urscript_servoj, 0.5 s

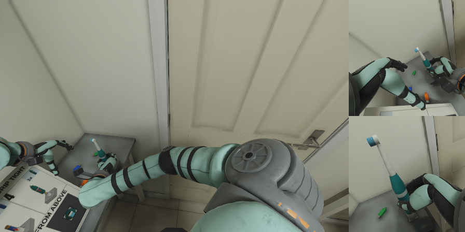R joints 47 13 -71 71 121 121 -40, 552 -100 104, 90 3 -44, 4 -100 0, 21, tips 13 24 104, 17 57 105, 4 58 105. L joints 59 28 -44 84 82 -80 41, 536 12 234, -10 -14 -98, -79 62 0, 81, tips 13 10 103, 20 -89 104, 5 -89 105. Torso joints 414. Base. Camera 58 -59 676, 54 -55 -64, -71 -71 1
servoj([0.8191, 0.2286, -1.2414, 1.2328, 2.1174, 2.1045, -0.7003]) # right
rq_move(189) # right
set_thumb([0.013, 0.024, 0.104]) # right
set_index([0.017, 0.057, 0.105]) # right
set_middle([0.004, 0.058, 0.105]) # right
servoj([1.0242, 0.4863, -0.7594, 1.4646, 1.4286, -1.3986, 0.7202]) # left
rq_move(0) # left
set_thumb([0.013, 0.010, 0.103]) # left
set_index([0.020, -0.089, 0.104]) # left
set_middle([0.005, -0.089, 0.105]) # left
set_torso([0.414])
set_base([0.000, 0.000, 0.0000])

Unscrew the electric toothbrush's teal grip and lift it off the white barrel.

servoj([0.7354, 0.6504, -1.2853, 1.5679, 2.4070, 1.1138, -0.4327]) # right
rq_move(236) # right
set_thumb([0.015, 0.047, 0.095]) # right
set_index([0.017, 0.040, 0.099]) # right
set_middle([0.004, 0.049, 0.102]) # right
servoj([1.0230, 0.4855, -0.7592, 1.4611, 1.4282, -1.3964, 0.7161]) # left
set_base([0.000, 0.000, 0.0006])
